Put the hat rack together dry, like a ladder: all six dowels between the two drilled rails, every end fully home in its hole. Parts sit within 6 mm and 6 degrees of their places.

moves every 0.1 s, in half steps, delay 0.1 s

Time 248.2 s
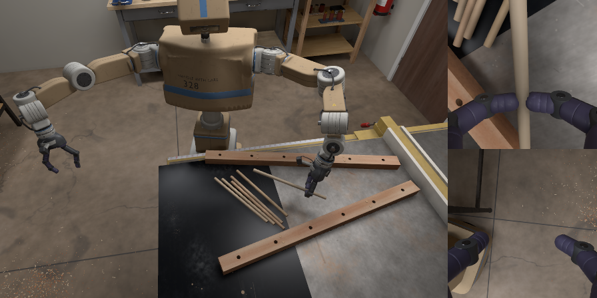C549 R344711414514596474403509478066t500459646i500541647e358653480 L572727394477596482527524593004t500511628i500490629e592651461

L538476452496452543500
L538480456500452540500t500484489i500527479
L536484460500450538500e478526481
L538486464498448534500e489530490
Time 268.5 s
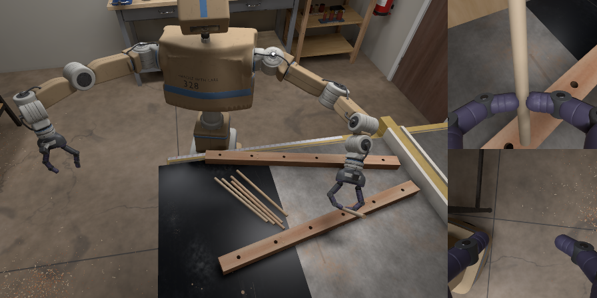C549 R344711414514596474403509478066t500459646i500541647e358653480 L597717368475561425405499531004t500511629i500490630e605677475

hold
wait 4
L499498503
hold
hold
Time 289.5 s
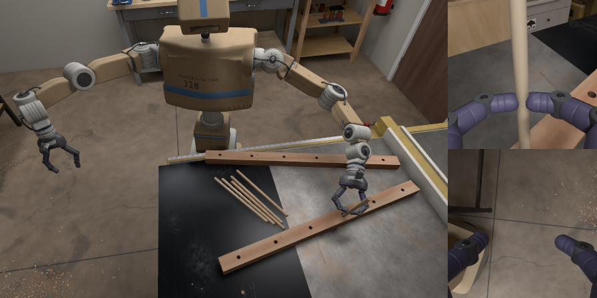C549 R344711414514596474403509478066t500459646i500541647e358653480 L602721368470533410405501532004t500511628i500490629e608685484

L505494523467500512500
L504496521470500509500
L504496517477500508500
L503498515483500506500
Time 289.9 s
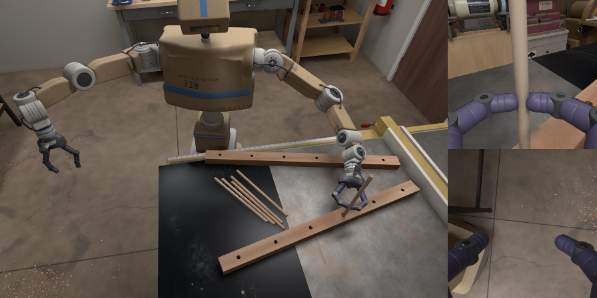C549 R345711414514596474403509478066t500459646i500541647e358653480 L604719372468510406405501532004t500511628i500490629e608693491

L500498512488500503500
L501500509492500503500
hold
hold
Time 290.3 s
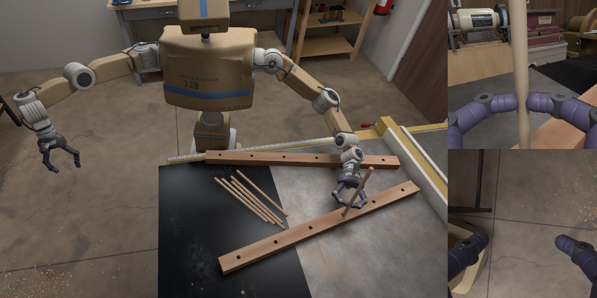C549 R345711414514596474403509478066t500459646i500541647e358653480 L604719373468503405405501532004t500511628i500490629e606697492

L498498504
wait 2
L499496503
L499492506
L500490507
L500490507502500499500t500484490i500527478
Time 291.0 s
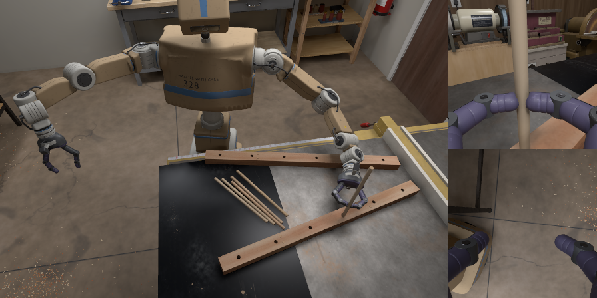C549 R344711414514596474403509478066t500459646i500541647e358653480 L604719373468502405405501532004t500511628i500490629e606697492

L500494504
L499500503500500500500
L499502503
L498502504
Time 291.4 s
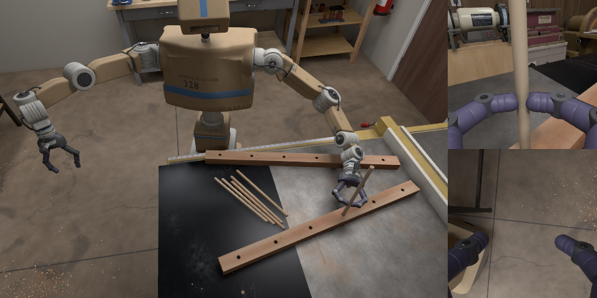C549 R345711414514596474403509478066t500459646i500541647e358653480 L604719374468503405405501532004t500511629i500490629e607697493

hold
hold
L500502504502500499500
L500504504506500498500
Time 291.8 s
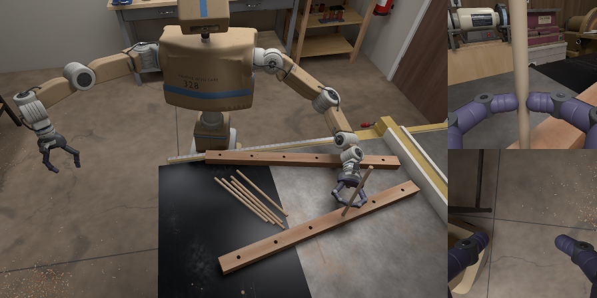C549 R344711414514596474403509478066t500459646i500541647e358653480 L604720374468503405405501532004t500511629i500490629e607697493

L500510504506500498500
L500516504504500500500
L500522504504500500500
L500528504
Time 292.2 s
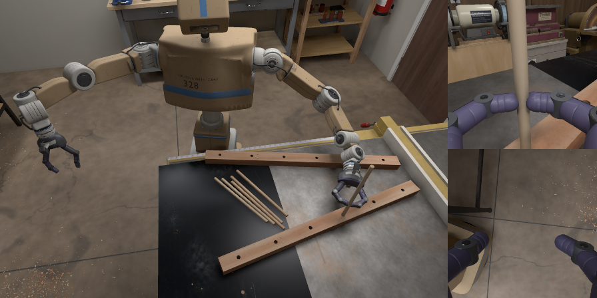C549 R344711414514596474403509478066t500459646i500541647e358653480 L604720374468505405405501532004t500511629i500490629e607696493

L500534504t500484488i500527479
L499540506
L500542507
L502544506
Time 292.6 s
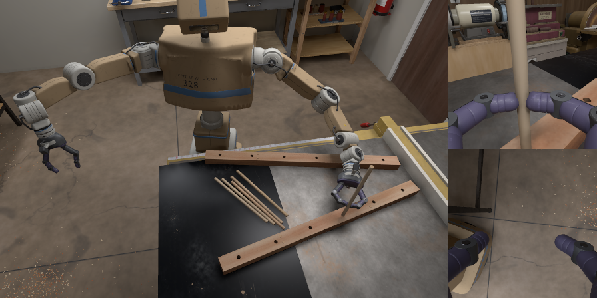C549 R344711414514596474403509478066t500459646i500541647e358653480 L604721374468505405405501532005t500511629i500490629e606697492

L502540506
L500536507
hold
hold
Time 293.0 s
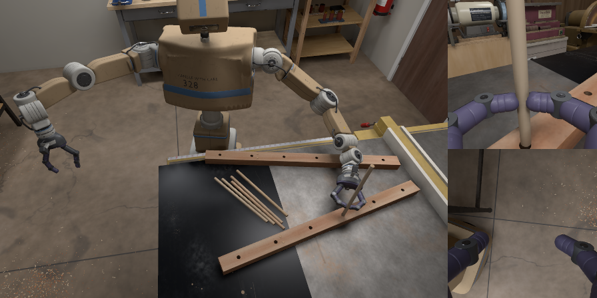C549 R344711414514596474403509478066t500459646i500541647e358653480 L605725374468505405405501532005t500511629i500490630e605699491

hold
hold
L500516504
L500510504
L499502506e507492503
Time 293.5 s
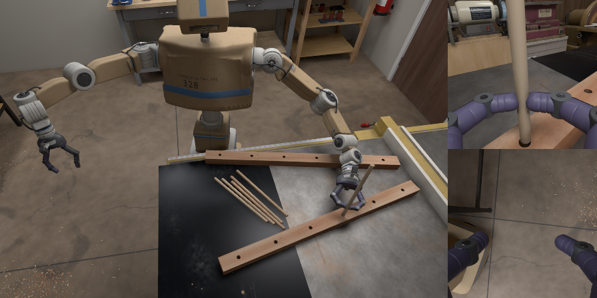C549 R344711414514596474403509478066t500459646i500541647e358653480 L605725374468506405405501532005t500511629i500490630e605699491

L500494507
hold
L500494504
hold
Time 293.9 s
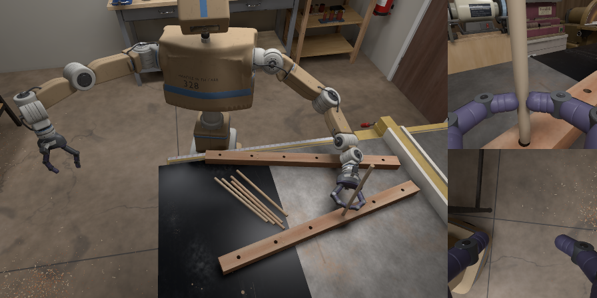C549 R345711413514596475403509478066t500459646i500541647e358653480 L605725375468507405405500532004t500511629i500490630e607697492

hold
hold
hold
L498496504
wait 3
L499494503
L499490503
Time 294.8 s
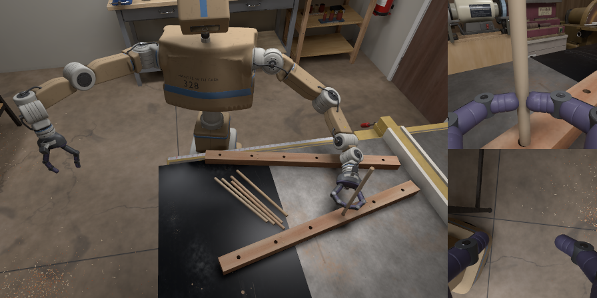C549 R344711414514596474403509478066t500459646i500541647e358653480 L605725375468507405405500532004t500511629i500490630e607697493

L498488501
L498490501
hold
hold
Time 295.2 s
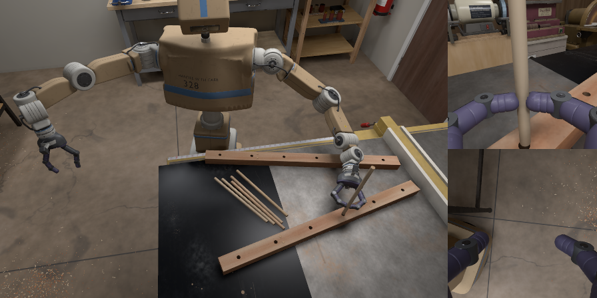C549 R345711414514596474403509478066t500459646i500541647e358653480 L605723375468507405405500532004t500511629i500490630e607696493

hold
L499490506
L499484506
L499476503
L498472501
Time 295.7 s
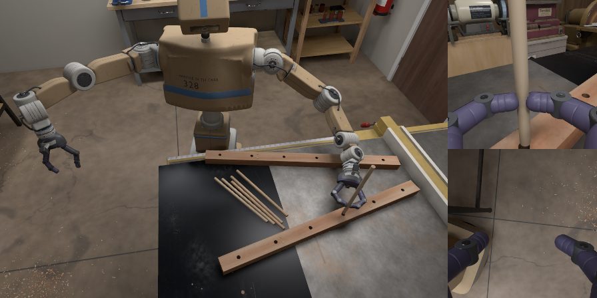C549 R345711414514596474403509478066t500459646i500541647e358653480 L605722375468507405405500532004t500511629i500490630e608696493

L499474503
L498480504
hold
hold
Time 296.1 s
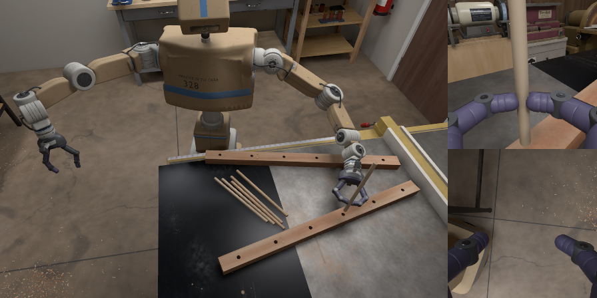C549 R345711414514596474403509478066t500459646i500541647e358653480 L605718375468507405405500532004t500511629i500490630e609694494

hold
L496496500503500498500
L493494497509500496500
L487492491522500493500
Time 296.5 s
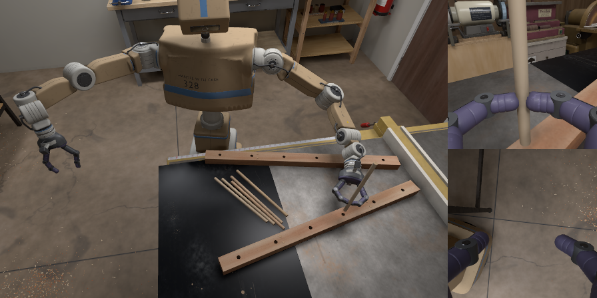C549 R345711414514596474403509478066t500459646i500541647e358653480 L604717374468509406405501532004t500511629i500490630e609693494

L482492487531500489500
L480490487537500488500
L479490485539500487500
L480490484539500487500
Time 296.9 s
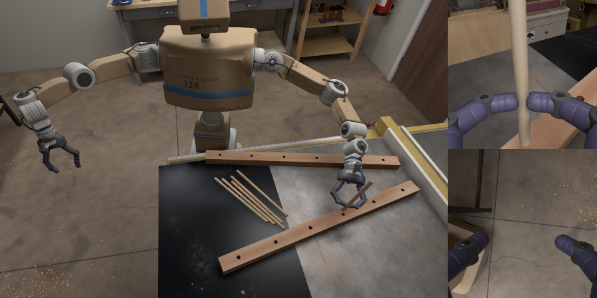C549 R345711414514596474403509478066t500459646i500541647e358653480 L601717371470532410405500532004t500511629i500490630e611686491

L481490486535500487500
L483492492528502492500
L489494498518502495500
L494494502509500496500
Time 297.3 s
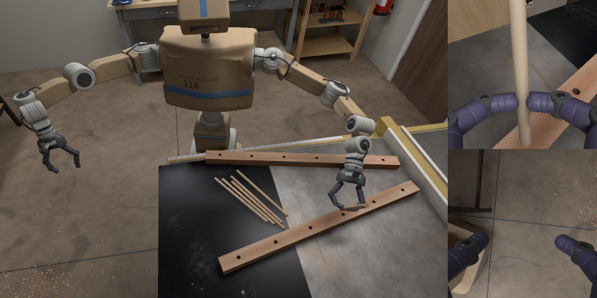C549 R344711413514596474403509478066t500459646i500541647e358653480 L598717368472553420405500532004t500511629i500490630e608680481

L497496502
hold
hold
L507502500506500498500
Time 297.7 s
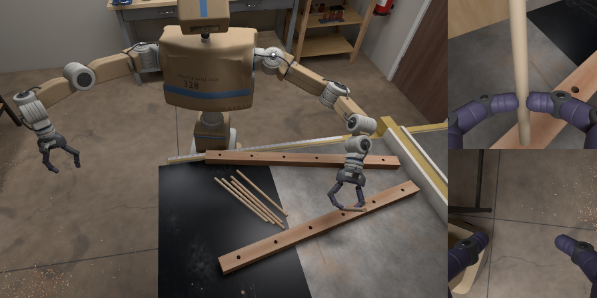C549 R344711414514596474403509478066t500459646i500541647e358653480 L597717368473555421405500532004t500511629i500490630e607678478

L513506499511500498500
L517508496516500495500
L518510495517498494500
L513510499514498496500
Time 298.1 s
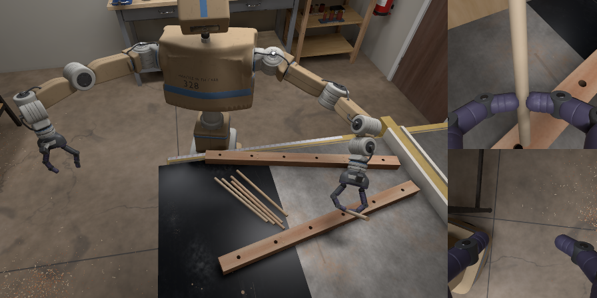C549 R344711414514596474403509478066t500459646i500541647e358653480 L600719367475562426405500532004t500511629i500490630e604676473

L507510503508500497500
L502510503503500498500
L499510503
L497510499
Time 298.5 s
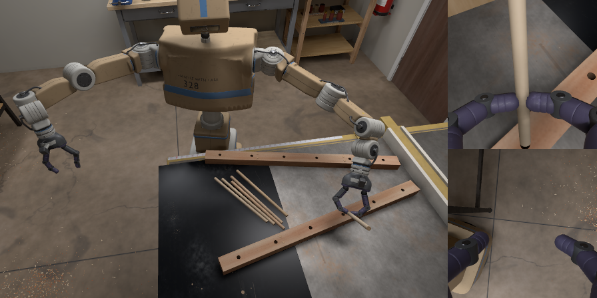C549 R344711414514596474403509478066t500459646i500541647e358653480 L602722366476567429405500532004t500511629i500490630e599672467

L497506499
L497504502
L499504506
L499502506
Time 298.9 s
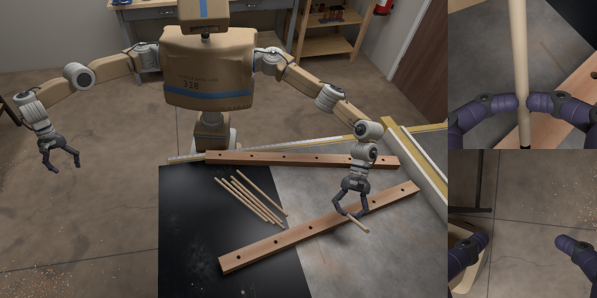C549 R344711413514596474403509478066t500459646i500541647e358653480 L602724366476567430405500532004t500511629i500490630e598673466

hold
hold
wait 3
L497496507
hold
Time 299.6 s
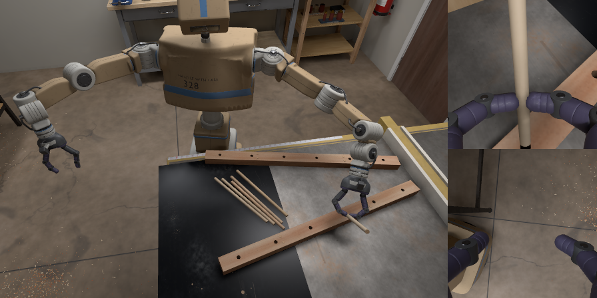C549 R344711414514596474403509478066t500459646i500541647e358653480 L602724366476567429405500532004t500511629i500490630e598673466

hold
L496496505
hold
hold
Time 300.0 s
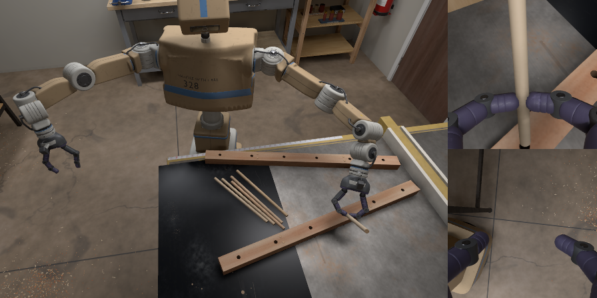C549 R344711414514596474403509478066t500459646i500541647e358653480 L602724366476567429405500532004t500511629i500490630e598673467

L499500506
L498502508
hold
L498498504500498500500
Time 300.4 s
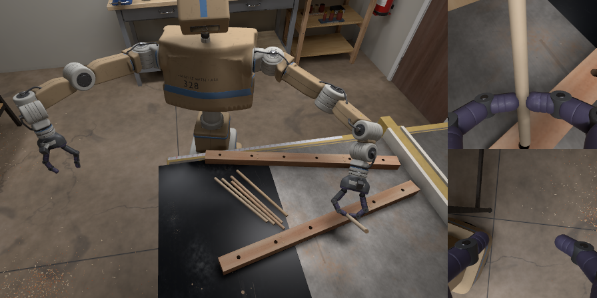C549 R344711414514596474403509478066t500459646i500541647e358653480 L602725366476567430405500532004t500511629i500490630e599674467

hold
L498496504500500500500
hold
hold
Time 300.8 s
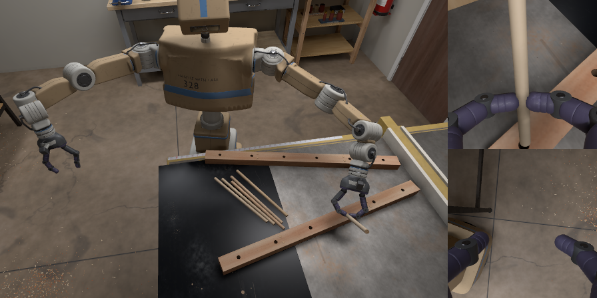C549 R344711414514596474403509478066t500459646i500541647e358653480 L602725366476567429405500531004t500511629i500490630e599674467

L497500507
L497504507
L499502506
hold
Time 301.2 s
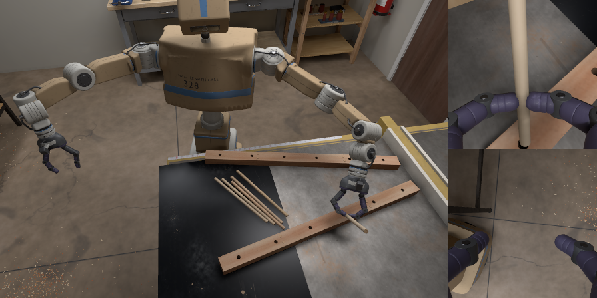C549 R344711414514596474403509478066t500459646i500541647e358653480 L602726367476567430405500531004t500511629i500490630e599674467

hold
L499500506
hold
L499500506
hold
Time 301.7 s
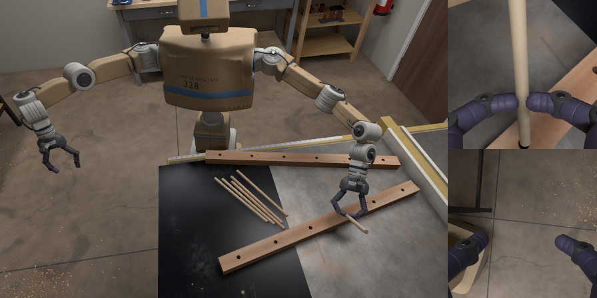C549 R344711414514596474403509478066t500459646i500541647e358653480 L602726367476567430405500531004t500511629i500490630e599675467

L499498506500502500500
hold
hold
L498496504498498501500
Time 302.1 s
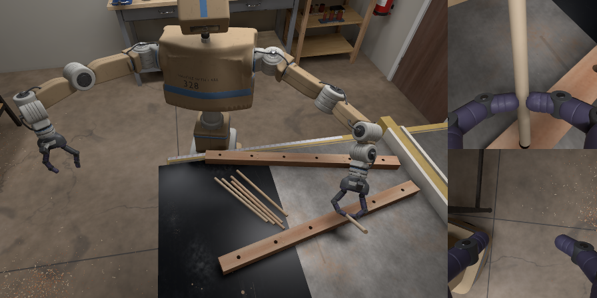C549 R344711414514596474403509478066t500459646i500541647e358653480 L602727367476567430405500532004t500511629i500490630e599674467

L498498504
hold
hold
hold
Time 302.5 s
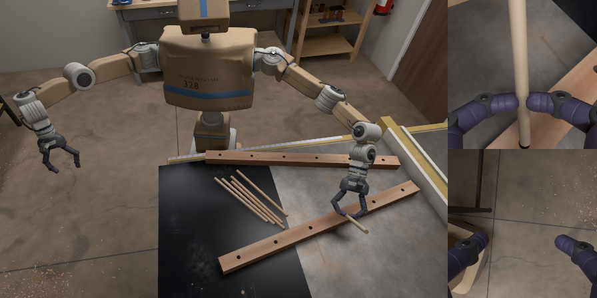C549 R344711414514596474403509478066t500459646i500541647e358653480 L602727367476566429405499531004t500511629i500490630e599675468

L496492505
L497488507
L499480506
L498476504
L498478504
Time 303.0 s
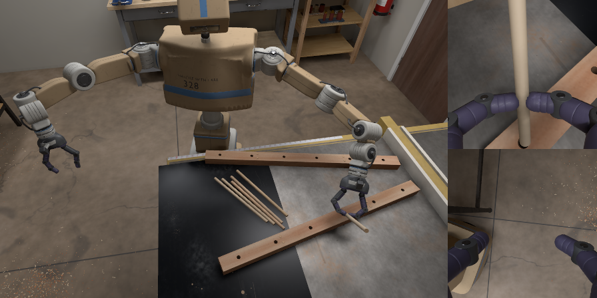C549 R344711414514596474403509478066t500459646i500541647e358653480 L602725367476566429405499532004t500511629i500490630e600675468

L499484506
L499488506
hold
L498496504
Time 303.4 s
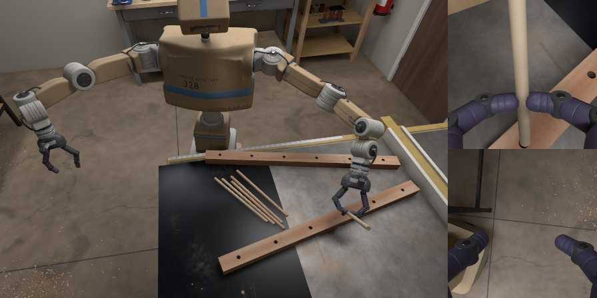C549 R344711414514596474403509478066t500459646i500541647e358653480 L602722367476566429405499532004t500511629i500490630e600673468

hold
hold
L493494504497500499500
L488488508496500500500
L482482509492500503500
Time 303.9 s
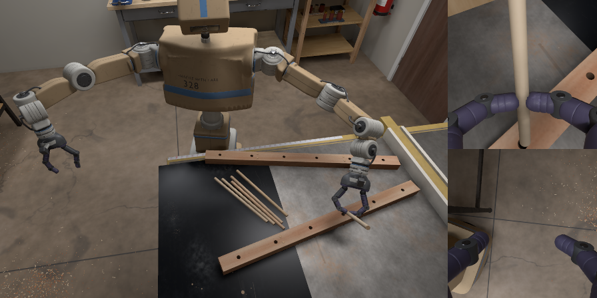C549 R344711413514596474403509478066t500459646i500541647e358653480 L601722367476566429405500531004t500511629i500490630e600674469

L478478510488500503500
L480480510489500502500
L487484509492500503500
hold
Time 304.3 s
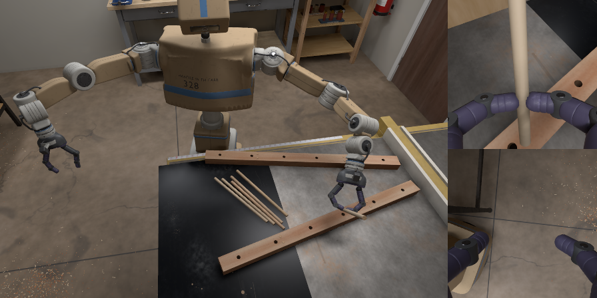C549 R344711414514596474403509478066t500459646i500541647e358653480 L598718368475561424405500531004t500511629i500490630e605677475

hold
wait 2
L498496504
L502498503502500499500
L510502501504500500500
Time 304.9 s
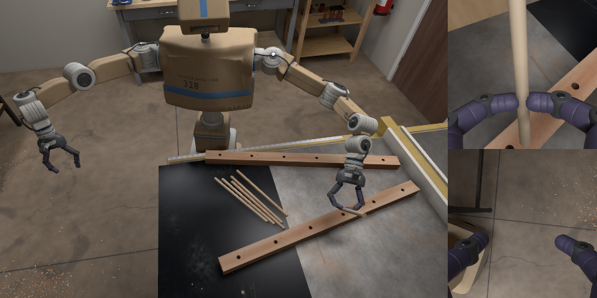C549 R344711414514596474403509478066t500459646i500541647e358653480 L597717368475560424405500531004t500511629i500490630e605678476

L515508497508500497500
L519512497509500496500
L516510499508500497500
L511508502506500498500
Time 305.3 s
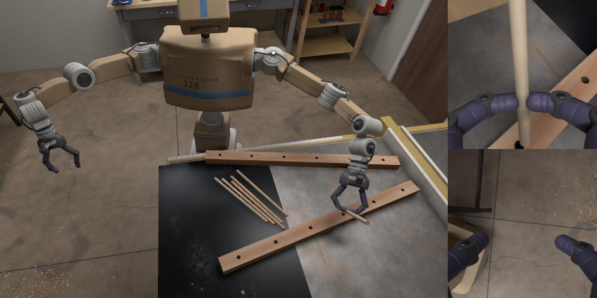C549 R344711413514596474403509478066t500459646i500541647e358653480 L601720367476564427405500532004t500511629i500490630e602675471

L505510504
L499510503
L498510501
L497508499
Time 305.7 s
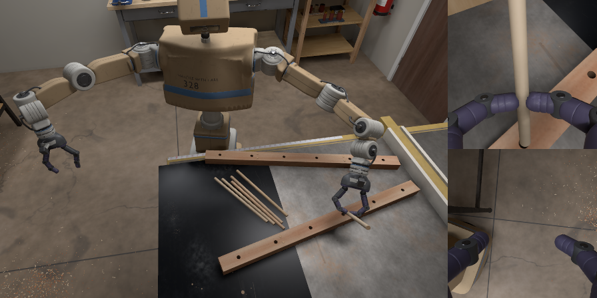C549 R344711414514596474403509478066t500459646i500541647e358653480 L602723367476566429405499532004t500511629i500490630e600674468

L497506499
L497506502
hold
hold
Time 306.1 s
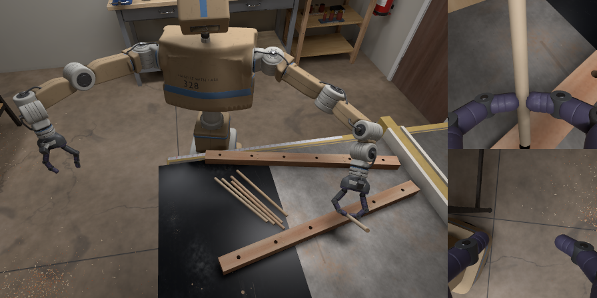C549 R344711414514596474403509478066t500459646i500541647e358653480 L602725366476566429405499532004t500511629i500490630e599674467

L499498506
hold
hold
L499498506
L498500508
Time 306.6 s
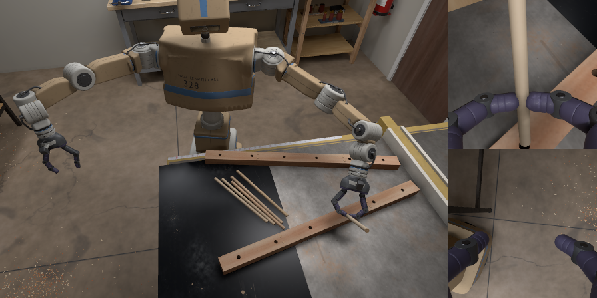C549 R344711414514596474403509478066t500459646i500541647e358653480 L602725366476566429405500532004t500511629i500490630e599675467

hold
hold
hold
L498500504
L498502504
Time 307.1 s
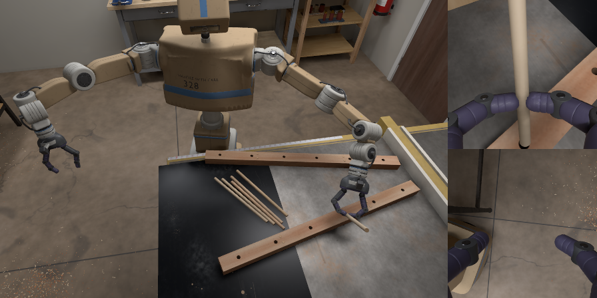C549 R344711414514596474403509478066t500459646i500541647e358653480 L602726367476566429405500532004t500511629i500490630e600675468

L499502506
hold
hold
hold
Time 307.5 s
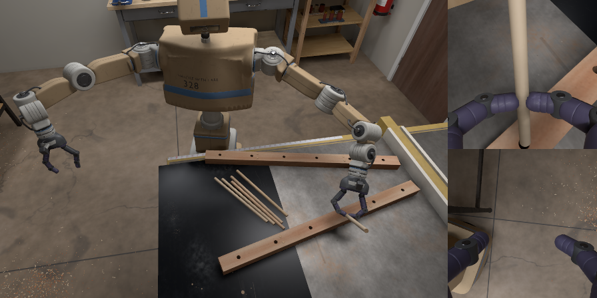C549 R344711414514596474403509478066t500459646i500541647e358653480 L602726367476566429405500532004t500511629i500490630e599676468

L499498506499502498500
L499500506
L499500506
hold
hold
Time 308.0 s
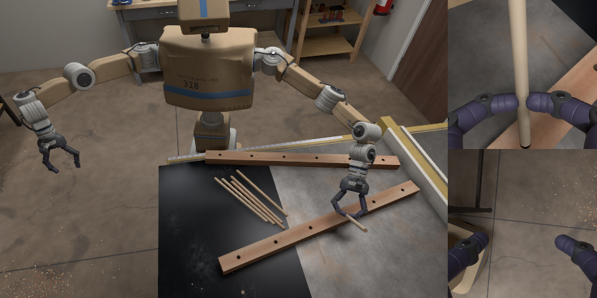C549 R344711414514596474403509478066t500459646i500541647e358653480 L602727367476566429405500532004t500511629i500490630e600676468

L496500505
L497502507499498503500
hold
hold
